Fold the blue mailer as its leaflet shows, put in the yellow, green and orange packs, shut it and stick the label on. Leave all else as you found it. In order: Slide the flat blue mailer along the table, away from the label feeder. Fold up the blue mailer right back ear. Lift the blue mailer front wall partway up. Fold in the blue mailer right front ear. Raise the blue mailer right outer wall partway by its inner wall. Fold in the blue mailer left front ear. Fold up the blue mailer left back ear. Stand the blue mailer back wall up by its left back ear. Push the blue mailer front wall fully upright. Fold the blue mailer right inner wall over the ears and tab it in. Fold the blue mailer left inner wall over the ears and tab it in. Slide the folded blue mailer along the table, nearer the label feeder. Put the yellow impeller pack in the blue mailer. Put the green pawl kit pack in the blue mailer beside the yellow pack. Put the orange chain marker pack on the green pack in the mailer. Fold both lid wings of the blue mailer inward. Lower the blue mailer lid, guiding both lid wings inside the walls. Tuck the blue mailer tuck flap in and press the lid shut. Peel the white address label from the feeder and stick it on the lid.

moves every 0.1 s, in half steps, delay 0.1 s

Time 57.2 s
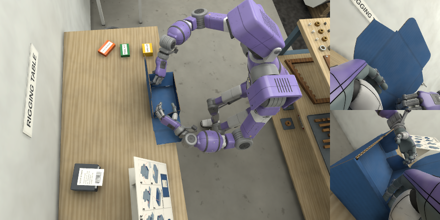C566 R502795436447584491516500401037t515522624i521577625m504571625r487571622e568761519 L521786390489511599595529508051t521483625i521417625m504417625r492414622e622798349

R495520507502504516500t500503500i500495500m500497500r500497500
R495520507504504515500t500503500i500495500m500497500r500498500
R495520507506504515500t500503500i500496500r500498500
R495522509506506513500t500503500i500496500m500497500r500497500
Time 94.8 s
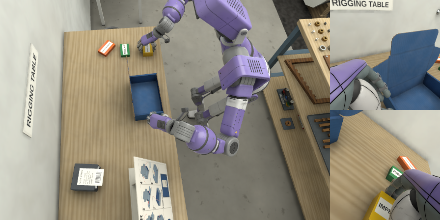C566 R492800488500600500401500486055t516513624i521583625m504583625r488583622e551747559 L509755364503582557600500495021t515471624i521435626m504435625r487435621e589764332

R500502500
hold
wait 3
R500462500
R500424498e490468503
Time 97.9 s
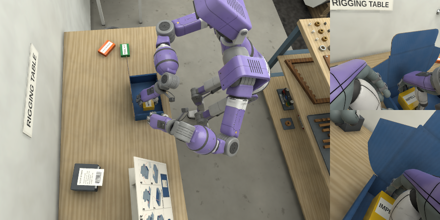C566 R496790391500600500401500483055t515512624i521582625m504583625r488583622e516741471 L509755364503582557600500495021t515471624i521435626m504435625r487435621e589764332

R500558502e506528501
R500540500t500510499i500495500m500497500
R500520500t500504500i500498500m500499500r500499500
Rt500499500i500501500m500501500r500501500
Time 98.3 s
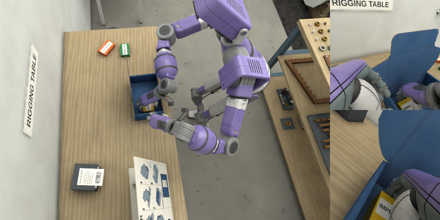C566 R496799391500600500401500483056t515512624i521583625m504583625r488583622e517746472 L509755364503582557600500495021t515471624i521435626m504435625r487435621e589764332

Rt500499500i500501500m500501500r500502500
R500500500t500498500i500502500m500502500r500503500
Rt500498500i500503500m500503500r500503500
Rt500494500i500505500m500506500r500505500
Rt500495500i500504500m500504500
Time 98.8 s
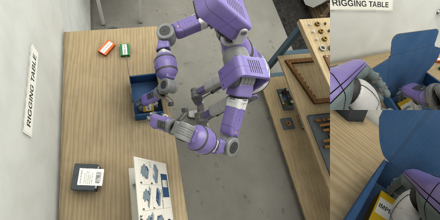C566 R496799391500600500401500483066t515507624i521587625m504588625r488588622e517746472 L509755364503582557600500495021t515471624i521435626m504435625r487435621e589764332

Rm500502500
Rt500499500
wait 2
R500454500
R500410504t500499500i500501500m500501500r500501500
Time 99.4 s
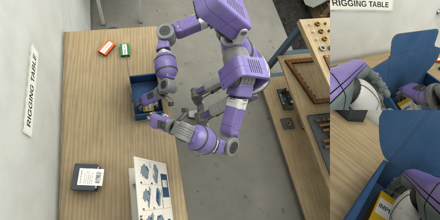C566 R496798391501600500401500483069t515505624i521589625m504589625r488589622e517744472 L509755364503582557600500495021t515471624i521435626m504435625r487435621e589764332

R497408524e483450520
R494426550
R488458587
R482488619502502500500
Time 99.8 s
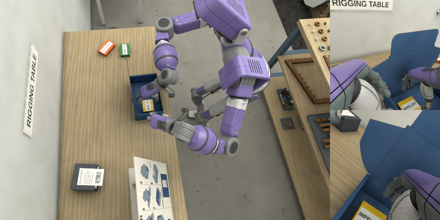C566 R494779402500600499401500483070t515504624i521589625m504590625r487590622e513736482 L509755363503582558600500495021t515471624i521435626m504435625r487435621e589764332

R480502635e494500630
R482504637e506496636
R482504635500502498500e520498635
R482506635e532500635
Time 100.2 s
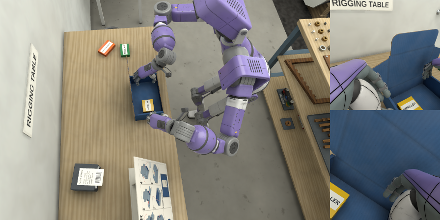C566 R490779428500600500401500484070t515504624i521589625m504590625r487590622e514736512 L509755364503582558600500495021t515471624i521435626m504435625r487435621e589764332

R480504633e545496628
R478504632e558494624
R466504631e565490613
R453510625500502500500e567492597
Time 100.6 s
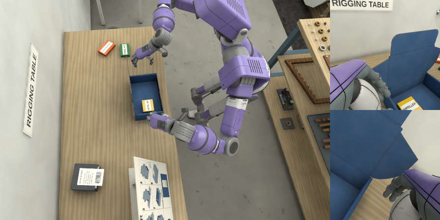C566 R484781461500600500401500485070t515504624i521589625m504590625r487590622e526735539 L509755364503582558600500495021t515471624i521435626m504435625r487435621e589764332

R429512608e551494563
R408516594502502500500e530496534
R392518580e509502509
R393518568e493502493
